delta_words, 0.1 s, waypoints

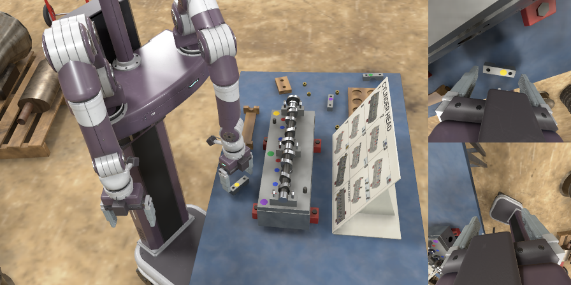R -329 965 733, 0 100 -1, -100 0 7, 94. L -61 1152 1012, 0 100 1, -73 0 -68, 91. Base. Camera 1196, -8 69 72, 99 12 0

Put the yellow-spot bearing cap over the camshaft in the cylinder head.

R right 1 L right 2 down 22 near 2 tipaway 0 B500501500
